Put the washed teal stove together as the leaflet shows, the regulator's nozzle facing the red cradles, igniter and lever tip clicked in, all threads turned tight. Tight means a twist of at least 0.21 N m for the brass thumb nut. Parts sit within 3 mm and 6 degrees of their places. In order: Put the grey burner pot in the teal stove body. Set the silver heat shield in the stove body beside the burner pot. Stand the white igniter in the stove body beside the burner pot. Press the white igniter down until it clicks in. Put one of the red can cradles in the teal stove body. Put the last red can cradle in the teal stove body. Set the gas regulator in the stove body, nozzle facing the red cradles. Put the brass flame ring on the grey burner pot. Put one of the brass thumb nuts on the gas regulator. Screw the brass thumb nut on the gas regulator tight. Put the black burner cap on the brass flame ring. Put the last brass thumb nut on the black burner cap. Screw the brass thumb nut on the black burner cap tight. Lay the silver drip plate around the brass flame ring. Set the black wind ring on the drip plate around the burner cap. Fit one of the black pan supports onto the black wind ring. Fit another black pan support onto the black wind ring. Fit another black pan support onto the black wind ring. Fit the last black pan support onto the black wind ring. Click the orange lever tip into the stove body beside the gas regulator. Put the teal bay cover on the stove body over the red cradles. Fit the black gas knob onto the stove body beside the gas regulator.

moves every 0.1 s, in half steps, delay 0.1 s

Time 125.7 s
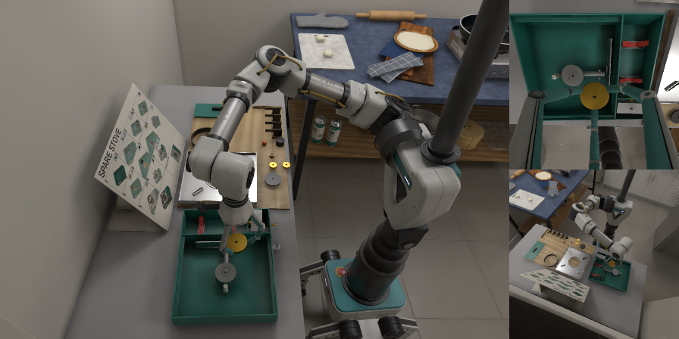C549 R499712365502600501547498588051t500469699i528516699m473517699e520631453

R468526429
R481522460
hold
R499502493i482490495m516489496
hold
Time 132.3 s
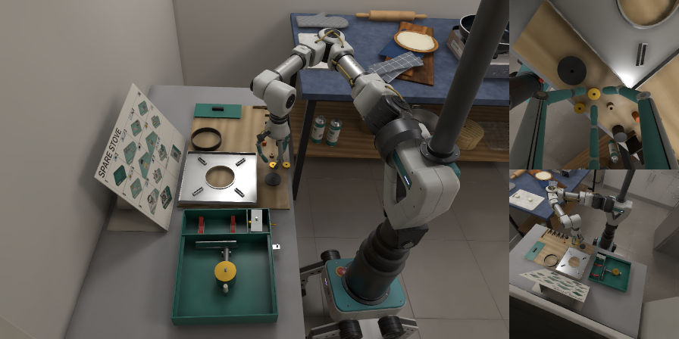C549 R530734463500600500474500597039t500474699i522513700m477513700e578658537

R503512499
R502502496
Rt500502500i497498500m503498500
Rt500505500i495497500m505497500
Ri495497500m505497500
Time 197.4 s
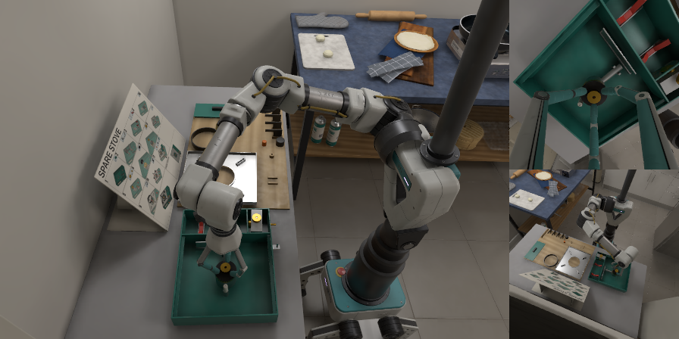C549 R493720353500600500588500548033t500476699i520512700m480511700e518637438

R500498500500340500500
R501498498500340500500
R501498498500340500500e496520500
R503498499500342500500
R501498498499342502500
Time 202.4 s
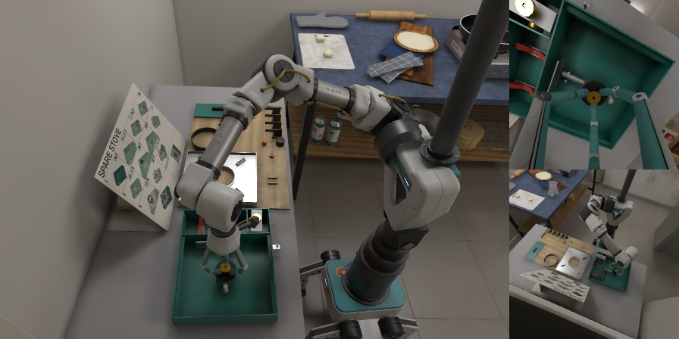C549 R493720353500600500494500400024t500481699i516509699m485509700e523625435

Rt500498500i502501500m498500500
Rt500498500i502501500
Rt500499500m498500499
R503498499500492500500i502501500m497502499
R503498499500452500500t500499501
R503498499500404500500
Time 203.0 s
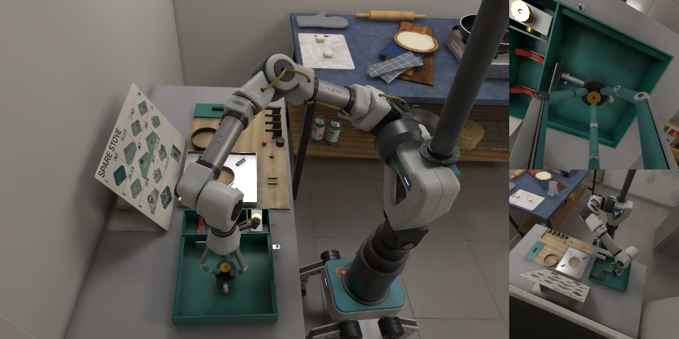C549 R493720353500600500493500400031t500478699i519511699m481511699e522626435

R501498498500366500500
R500498500502348501500
R501498498501342503500t500499500
R503498499501340503500
R504498497500340500500e490528506
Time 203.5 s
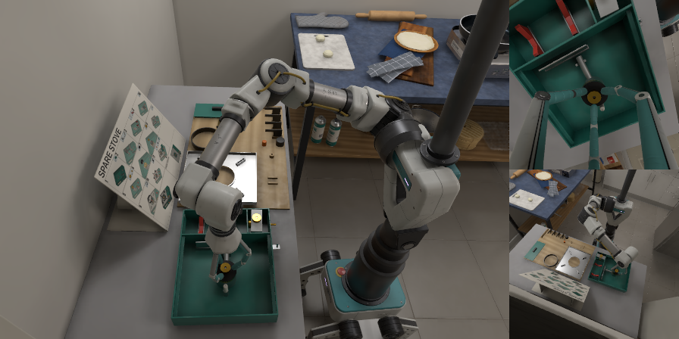C549 R492720353500600500568500426033t500477700i520511700m480512699e520631436

R503498499500340500500
R503498499502340501500
R503498499502340501500
R503498499502340501500
R501498498500340500500
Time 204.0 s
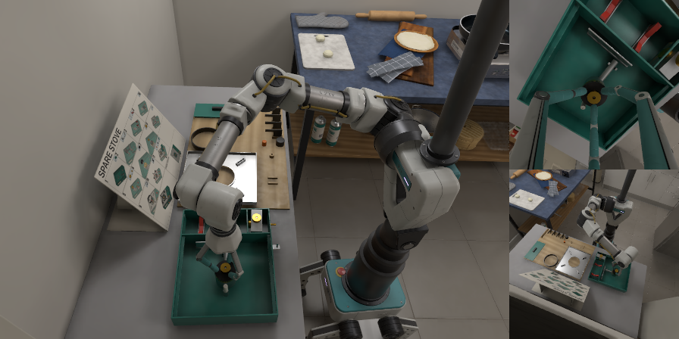C549 R493720353500600500596500528034t500476700i520511700m480512699e518636438

R504498497500340500500
R503498499500340500500e495522506
R504498497500340500500
R503498499500340500500
R501498498500340500500
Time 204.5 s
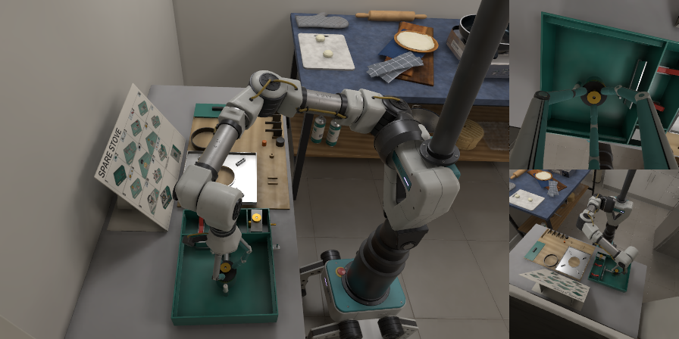C549 R493720353500600500507500600034t500476700i520511700m480512699e517641439

R501498498499340502500
R501498498499340502500
R503498499499340502500
R503500499502342501500e497512496
R504500497502342501500
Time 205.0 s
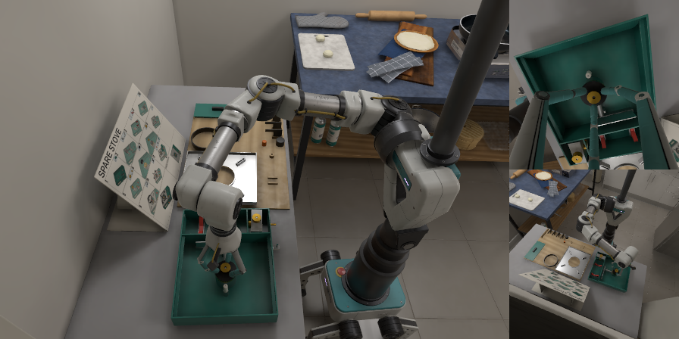C549 R493720353500600499420500560034t500476700i520511700m480512699e516645439

R504498497502340501500
R504498497500340500500t500503500i497499500m501499501
R503498499500340500500t500505500i496498500m506497501
R501500498500348500500t500505500i496498500m504498500
R501500498502392501500t500505500i496497500m505497500
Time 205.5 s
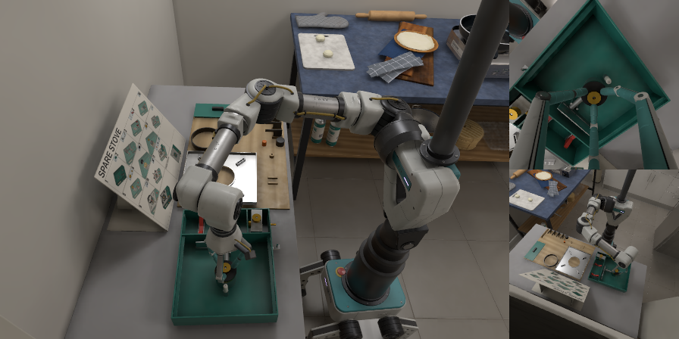C549 R493720353500600499416500446026t500480700i517510699m483510700e515648439

Rt500502499i498499499m503498499
Rt500505498i493495497m508496497
Rt500510496i488492495m513494495
Rt500511496i487491495m514493495
R503496499500500500500
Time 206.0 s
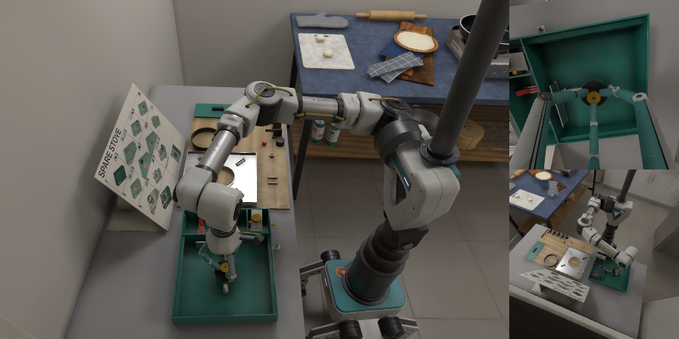C549 R493721353500600500441500420022t500482699i515509699m485508699e515649439

Rt500510497
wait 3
R503496499
hold
hold
R503496499500548500500
R503496499500598500500
R503496499500638500500e503486499
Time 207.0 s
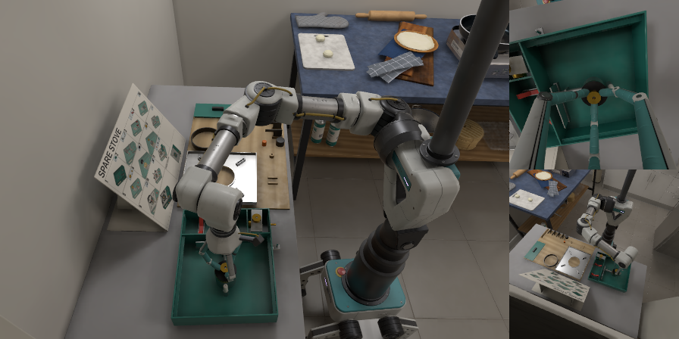C549 R493721353500600500432500427022t500483699i515509699m486510699e515649439

R504496500500652500500t500506499i491494497m506493498
R505496498500658500500t500507498i490494496m506492497
R505496498500660500500t500508498i488493496m508491497
R504496497500660500500t500509497i487492495m510490495
R504496497500660500500t500510497i486492495m511489495
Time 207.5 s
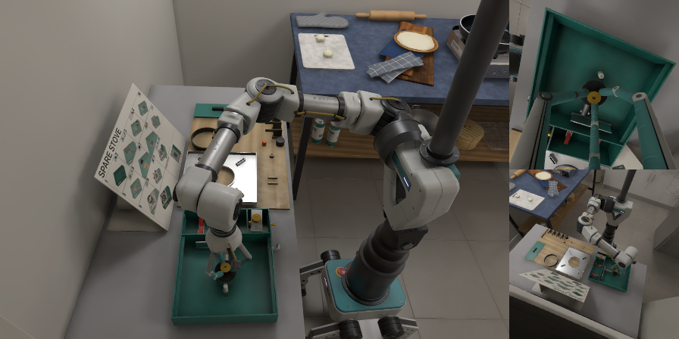C549 R493721353500600500403500523022t500483699i516509699m486510699e516646439

R504496497500658500500e504484500
R504496497500658500500m510489495
R504496497500658500500
R503496499500660500500
R503496499499660502500
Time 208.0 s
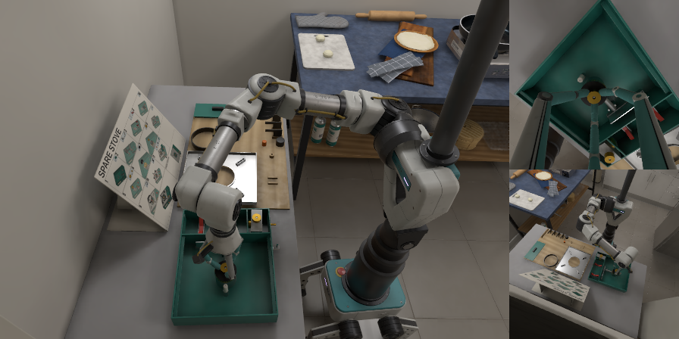C549 R493721353500600500487500599021t500483699i515509699m486509699e516642439

R503496499499660502500e505478498
R504496497500660500500
R504496497500660500500
R502496496500660500500t500509497i488493495m509490496
R503496499500660500500t500510497i487492495m510489496
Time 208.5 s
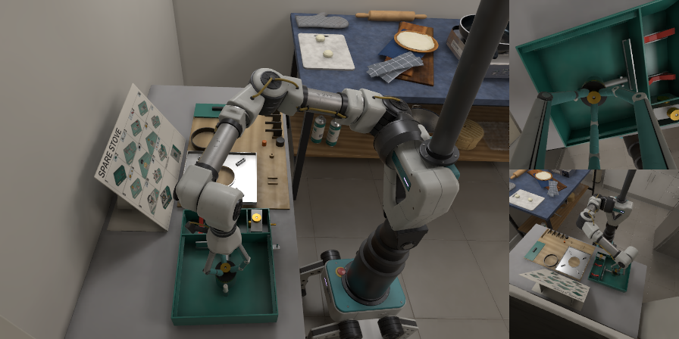C549 R493721353500600500576500565021t500482699i515509699m486509699e517638438

R501496498500660500500e509476495
R501496498500660500500
R501496498500658500500
R501496498500658500500
R503496499500660500500
